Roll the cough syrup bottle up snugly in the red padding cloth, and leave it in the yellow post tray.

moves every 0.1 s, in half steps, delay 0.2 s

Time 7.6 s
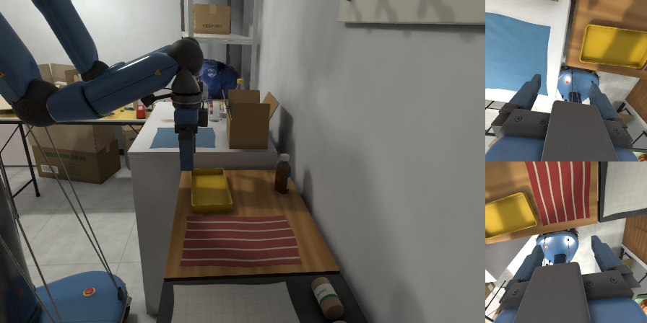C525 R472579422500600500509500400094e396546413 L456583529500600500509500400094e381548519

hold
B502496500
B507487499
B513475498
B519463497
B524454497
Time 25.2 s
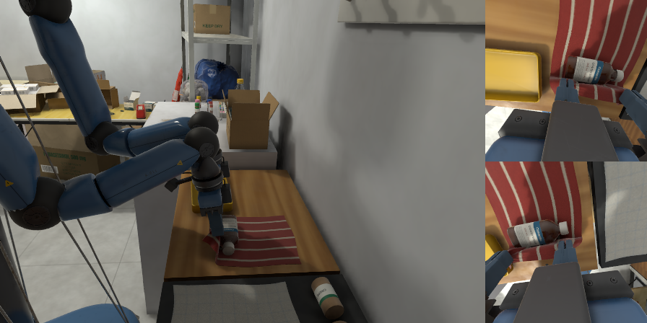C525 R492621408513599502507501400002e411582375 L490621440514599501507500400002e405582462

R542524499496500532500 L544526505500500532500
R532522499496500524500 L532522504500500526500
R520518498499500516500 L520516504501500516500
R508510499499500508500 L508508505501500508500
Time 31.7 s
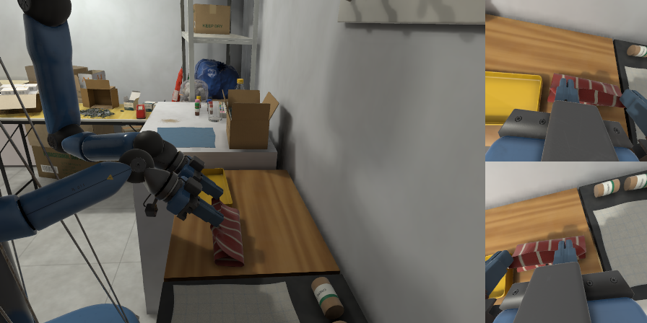C525 R490613409579560506507501400002e379587359 L488614441580560505507500400002e370587474

R482544497499500490500 L482544503503500490500
R490534497498500494500 L488534501502500494500
R494522496 L494520502
hold
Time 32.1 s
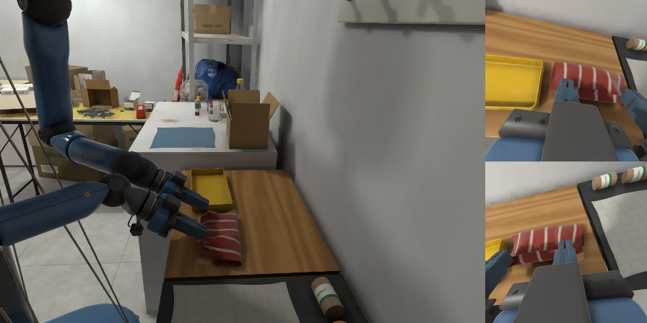C525 R482622408586551506507501400002e372585352 L480623440586551505506500400002e362585479

hold
hold
R498502498498502500510 L496504504502498500510
R494504498498502500507 L494504504502498500507
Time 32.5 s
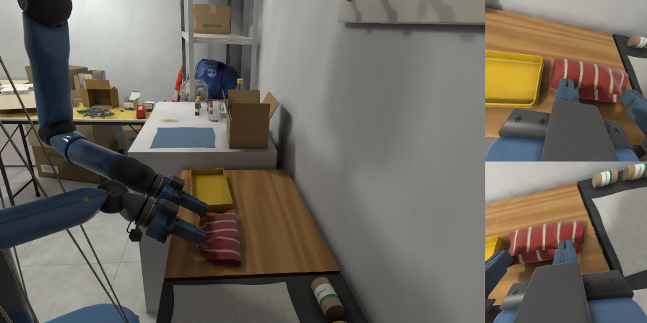C525 R482625408586550507508501400002e372585351 L479625440586550505506500400002e362585480

R492504495 L492504501
R488502495 L490502501
R480498494500500504500 L480500502500500504500
R477492492499500508500 L476494500499500510533
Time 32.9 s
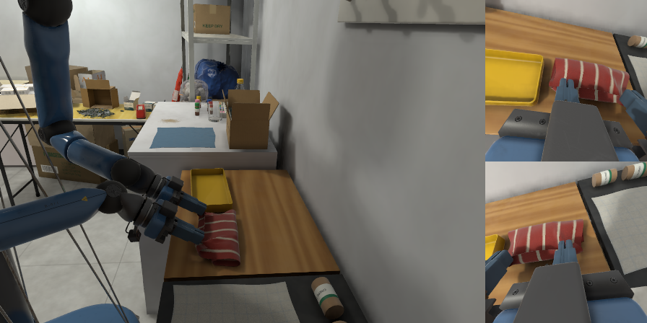C525 R481625408586550506507500400002e371585351 L478625440587550506507500400006e362585481

R486478471499502516500 L492476499502502526500
R502462448498502526500 L510460495503510542540
R518454429498500532500 L521466486511530543540
R528450418497500534540 L528482480519548538540
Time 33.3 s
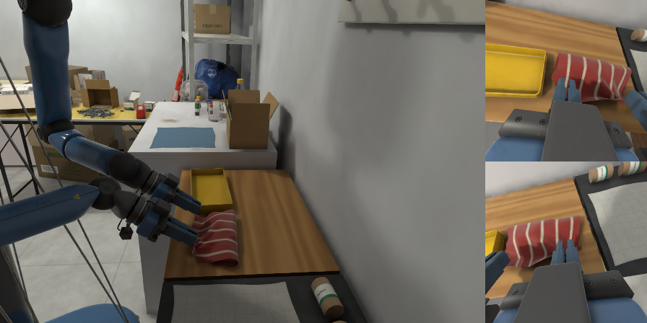C525 R477623405583556505506500400008e369584348 L475623441581558506507501400007e361585481

R533448410498500532540 L530494480523558534540
R533450408498498532540 L527500482526560530540
R531456412496500530540 L525502482524560528540
R528462422496500526540 L525502482524562528540
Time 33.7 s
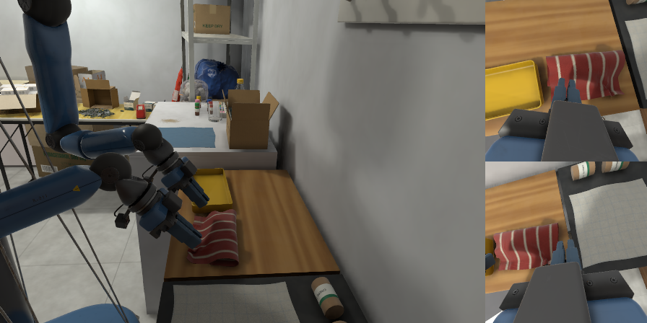C525 R481612387567574505506501400008e369585357 L480618437560579493474511404010e373587472

R522472444499500518530 L525504482524562528540
R515484465499502512500 L525508482524562528540
R505494484 L527510484524562528526
L527510486524560528500
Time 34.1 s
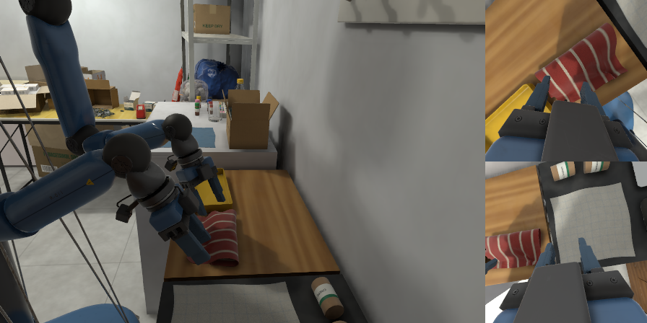C525 R487604371552585505508501400048e384587363 L486619433537592486431517430067e391586466

R500498498 L527512488524558526500
L527512488522554524500
R500500500 L521508490517540519500
L512504495511526511500
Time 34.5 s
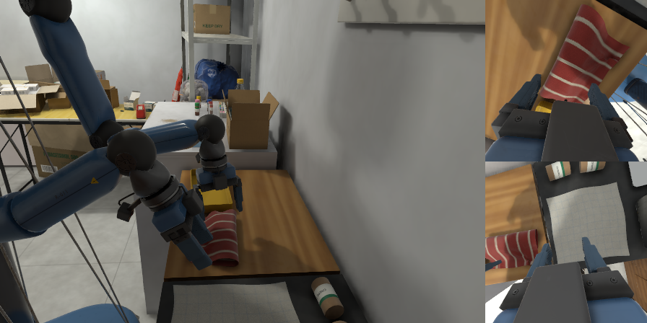C525 R488603369550587504507500400060e387587363 L492622430511599492405508471093e411579459

L506502498506514504500
hold
hold
hold
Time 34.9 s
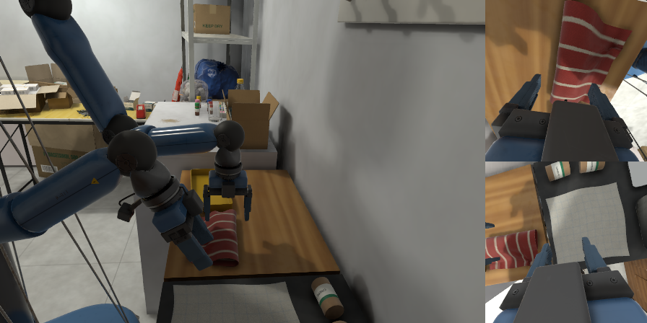C525 R488603369550587504507500400060e387587363 L495623428500600501400500493093e420574455

L492510499
L488522499
L490538499
L496548500
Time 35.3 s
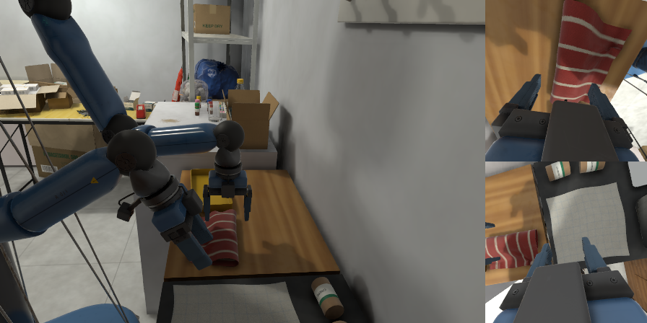C525 R488603369550587504507500400060e387587363 L495624428500600501400500493093e420575455

L498544500
L500530500
L500516500
hold
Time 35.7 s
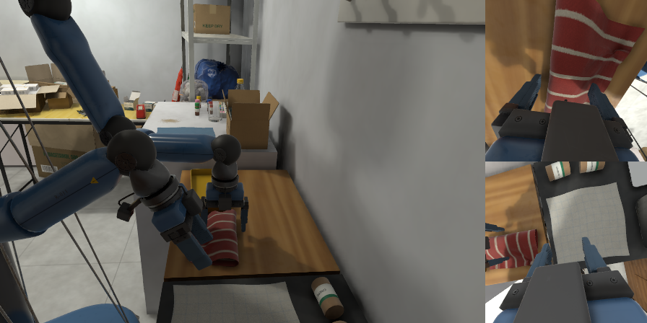C525 R488603369550587504507500400060e387587363 L493633428500600501400500493093e418576455

hold
L500498500500500500460
L500500500500500500460
L500500500500500500460
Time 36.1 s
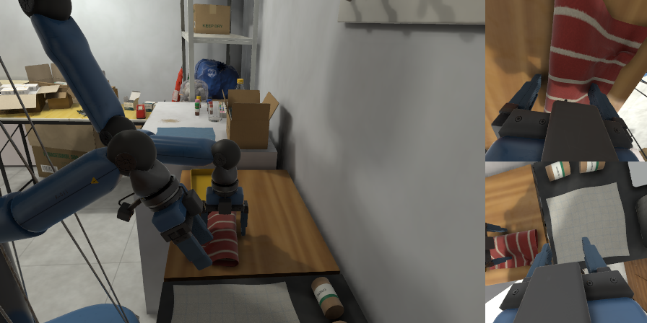C525 R488603369550587504507500400060e387587363 L493635428500600501400500493093e418576455

L500500500500500500462
hold
L500498500
hold
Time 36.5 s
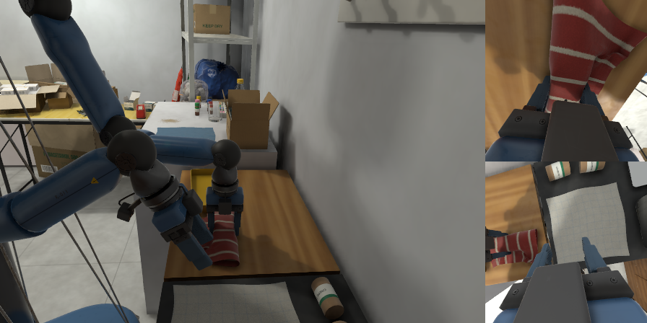C525 R488603369550587504507500400060e387587363 L494636428500600501400500493057e418576455

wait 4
L500496500
hold
L500498500
hold
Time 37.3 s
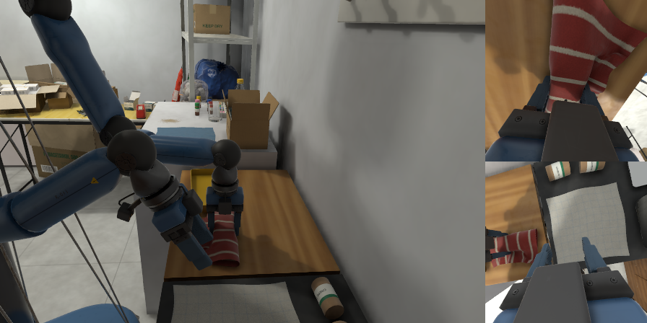C525 R488603369550587504507500400060e387587363 L494635428500600501400500493057e418576455

hold
L500488502
L500474506
L501454514
L504438524500498500500
